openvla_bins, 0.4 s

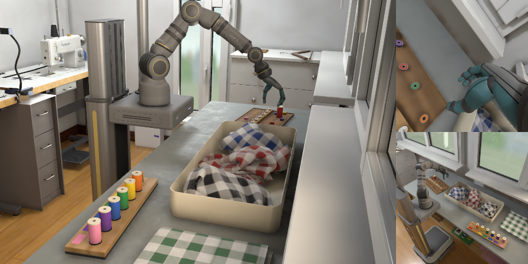R 316 -128 1746, -14 93 34, 96 20 -17, 47, tips 13 9 105, 20 69 105, 5 69 105. Base. Camera 580, 2 -95 -32

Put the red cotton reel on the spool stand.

156 106 198 126 118 113 148 128 128 128 128 128 128 128 128 128 128 128 128
